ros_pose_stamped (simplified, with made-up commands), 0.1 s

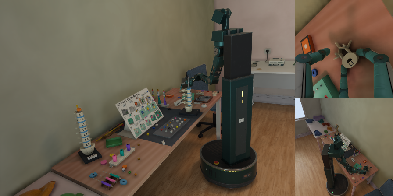R 588 108 25, 30 45 -84, -29 -79 -53, 64, tips 0 -50 152, 40 23 152, -22 13 152. Base. Camera -1539 1273 841, 89 -30 -33, -35 -93 -12
pose: {position: {x: 0.5885, y: 0.1083, z: 0.0254}, orientation: {x: -0.941, y: 0.185, z: -0.110, w: 0.261}}
gripper: {position: 0.0641}
thumb: {thumb_x: 0.0000, thumb_y: -0.0496, thumb_z: 0.1522}
index: {index_x: 0.0399, index_y: 0.0230, index_z: 0.1524}
middle: {middle_x: -0.0220, middle_y: 0.0127, middle_z: 0.1525}
base: {forward: 0.0000, left: 0.0000, turn_left: 0.000}

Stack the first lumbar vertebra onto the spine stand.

pose: {position: {x: 0.5888, y: 0.1082, z: 0.0253}, orientation: {x: -0.941, y: 0.185, z: -0.110, w: 0.261}}
gripper: {position: 0.0643}
thumb: {thumb_x: 0.0000, thumb_y: -0.0498, thumb_z: 0.1522}
index: {index_x: 0.0404, index_y: 0.0227, index_z: 0.1524}
middle: {middle_x: -0.0226, middle_y: 0.0129, middle_z: 0.1523}
base: {forward: 0.0001, left: 0.0000, turn_left: 0.000}
